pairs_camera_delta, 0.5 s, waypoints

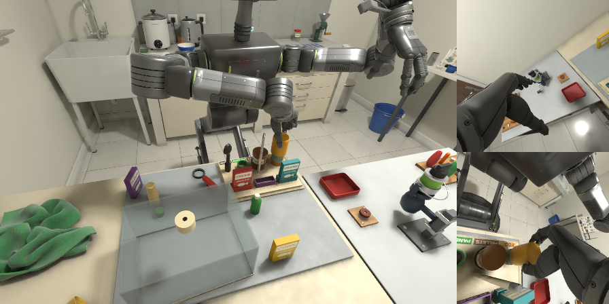R 174 -44 719, 21 79 58, 26 -62 74, 46, tips 15 16 124, 24 77 125, 6 77 125, -10 42 56, -22 42 51. L 439 -192 601, -3 77 64, -31 -61 73, 96, tips 15 12 123, 21 -106 124, 4 -106 125, -13 -107 122, -28 -104 102. Base. Camera 550, 2 -77 -64

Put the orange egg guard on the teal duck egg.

R: position x=+0 y=+12 z=+6 rotation rx=+0.0 ry=+0.3 rz=+0.4 grip=-15 thumb thumb_x=+4 thumb_y=+36 thumb_z=-10 index index_x=-2 index_y=-20 index_z=-4 middle middle_x=+0 middle_y=-19 middle_z=-6 ring ring_x=+0 ring_y=+1 ring_z=+0 little little_x=+1 little_y=-1 little_z=+0 | L: position x=+0 y=+0 z=+0 rotation rx=+0.0 ry=+0.0 rz=-0.1 | base forward=+0 left=+0 turn_left=+0.0
